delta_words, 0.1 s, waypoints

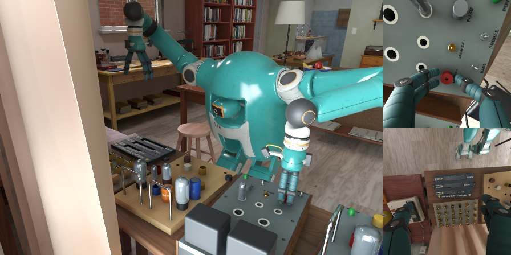R -218 199 1118, 0 100 0, 75 0 -66, 126, tips 0 -75 146, 12 74 147, -12 74 147. L 265 441 633, -2 100 -2, 44 2 90, 28, tips 0 23 145, 12 -22 146, -12 -23 146. Base. Camera 520, 0 36 93, 100 -1 0

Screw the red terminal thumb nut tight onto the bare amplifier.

R right 0 L right 0 ccw 37 open 1t500501500i500500500m500501501 B500500500
